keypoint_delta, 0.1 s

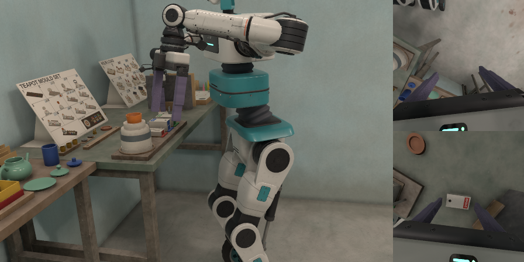R -198 444 1939, 0 100 0, -16 0 99, 102. L -103 262 1079, -18 98 -10, 49 0 -87, 128. Base. Camera 496, -2 29 96, 100 6 0

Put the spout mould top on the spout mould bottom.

R501503499498501501499500501 L500501500 B500500500
